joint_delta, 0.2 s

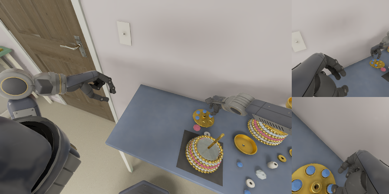R joints 33 89 -120 76 61 -33 57, 613 -166 37, 0 0 -100, 98 17 0, 17, tips 15 24 124, 15 69 126, 6 43 74, -10 40 66, -21 39 59. L joints 88 37 -34 127 93 -101 9, 342 263 282, 17 -54 -82, -94 17 -30, 19, tips 15 -30 124, 24 -64 125, 6 -64 125, -10 -40 66, -21 -40 59. Torso joints 591. Base. Camera 106 29 629, 60 23 -76, 36 -93 0

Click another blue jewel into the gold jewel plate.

R494490490488491509508499t500500500i500500500m500500500r500500500l501500499 L497503499498498502502501i500500500r500500500l499500499 T499 B500500500
